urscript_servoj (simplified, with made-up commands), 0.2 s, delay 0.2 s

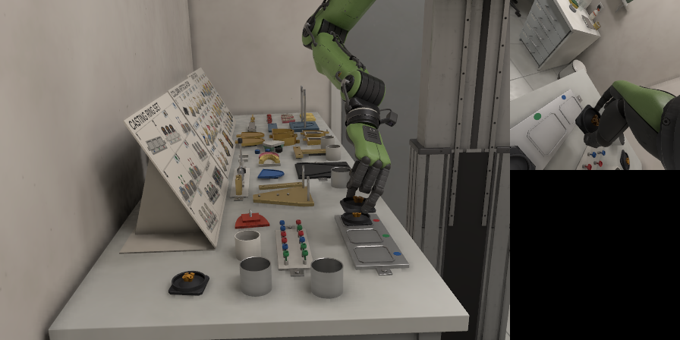R joints -43 35 120 -36 8, 274 -313 101, 12 -32 -94, 95 32 1, 32, tips 14 14 124, 15 78 125, 6 45 63, -10 43 56. Torso joints 929. Base. Camera 1091 -408 406, -95 -11 -28, -11 99 -4
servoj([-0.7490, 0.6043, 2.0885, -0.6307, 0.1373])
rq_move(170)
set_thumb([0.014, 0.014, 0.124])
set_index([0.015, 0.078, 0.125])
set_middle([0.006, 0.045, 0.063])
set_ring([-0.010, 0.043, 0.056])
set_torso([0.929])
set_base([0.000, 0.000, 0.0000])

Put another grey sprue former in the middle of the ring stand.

servoj([-0.8334, 0.5638, 2.0965, -0.5766, 0.1549])
rq_move(210)
set_thumb([0.016, 0.023, 0.124])
set_index([0.016, 0.069, 0.124])
set_base([0.000, 0.000, 0.0002])
